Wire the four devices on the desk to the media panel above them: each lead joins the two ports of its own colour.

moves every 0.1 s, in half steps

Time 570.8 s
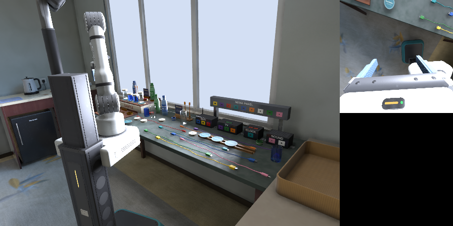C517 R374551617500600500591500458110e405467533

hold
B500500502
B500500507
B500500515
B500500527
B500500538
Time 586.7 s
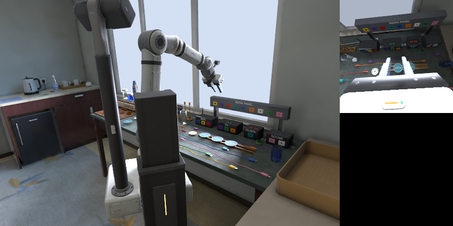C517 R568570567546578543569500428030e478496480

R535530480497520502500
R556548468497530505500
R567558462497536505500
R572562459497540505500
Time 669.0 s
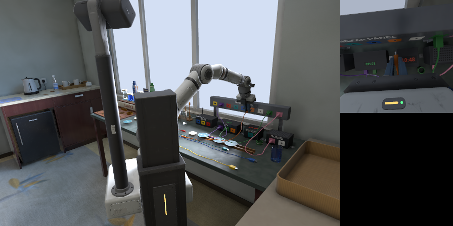C517 R623613588527593526569500428011e534535519

hold
hold
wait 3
R507500509
R516500518
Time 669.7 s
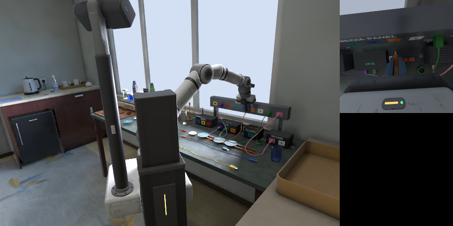C517 R623613588527593526569500428011e535536520

R523502523
R520500520
R516498518
R514498514
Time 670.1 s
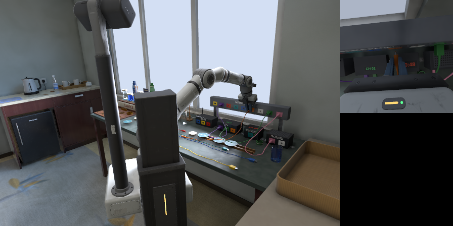C517 R627613592526593525569500428011e538542523

R514500514
R514500514
R514502514502500499500
R515502516
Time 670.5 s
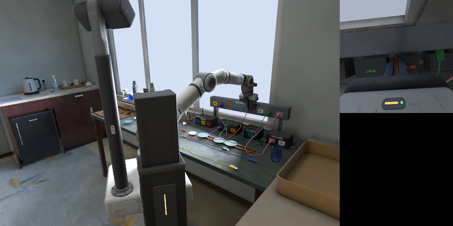C517 R630613594526593525569500428011e540547524

R516502518502500496500
R516504518503500495500
R516504518
hold
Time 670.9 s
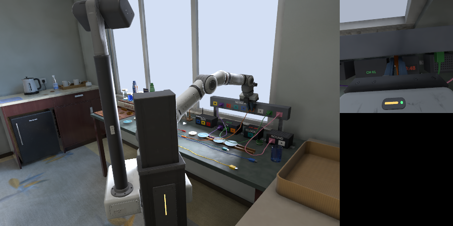C517 R630613595526593525569500428011e541550525

hold
R515504516
hold
R510502510
R501500502
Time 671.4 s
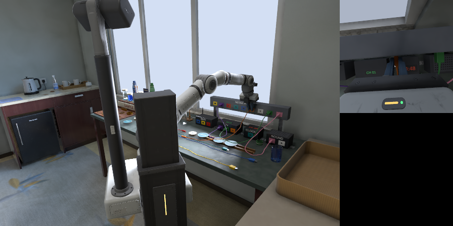C517 R631613595527593525569500428011e541550525

R498500497505500496510
R496500498502500499500
hold
hold
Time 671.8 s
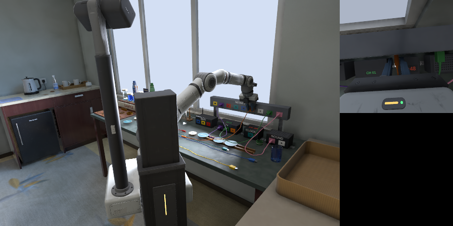C517 R630613595528592526569500428021e540547524

hold
hold
R495486497500498500500
R485462491500496500500
R467450488500488500500
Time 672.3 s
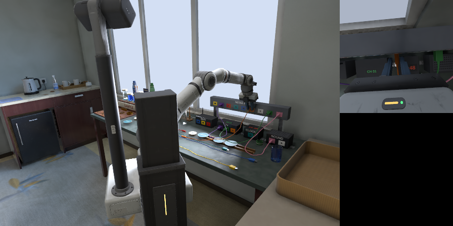C517 R629610594527592527570500429021e539544523

R444458491500474500500
R426480497500464500500
R416496497500460500500
R414512497500458500500
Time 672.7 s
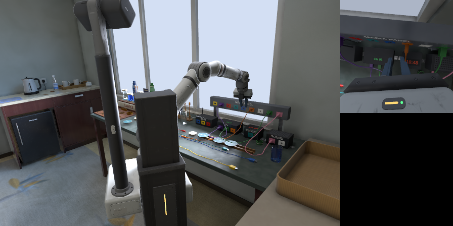C517 R615604593521592532584500445021e531531519

R414522497498458501500
R414528497498460501500
R415530498498460501500
R414530497500460500500
